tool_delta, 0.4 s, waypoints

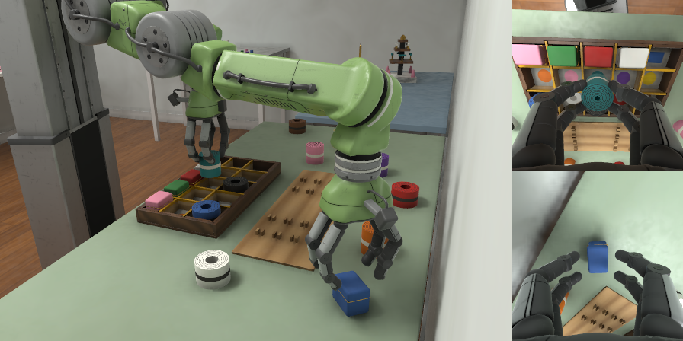R 126 374 531, 1 100 0, -96 1 -27, 51, tips 18 -33 147, 18 34 147, -18 34 146, -18 -34 147. L -118 336 934, 0 100 0, 40 0 92, 29, tips 18 22 147, 18 -23 146, -18 -23 146, -18 22 146. Base. Camera 439, -1 38 93, 100 3 0

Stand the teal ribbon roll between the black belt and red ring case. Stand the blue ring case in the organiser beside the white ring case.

R500501523499500499492t500505499i500496500m500496500r500504500 L501500535500500500485t500486495i502520493m502520493r502481493
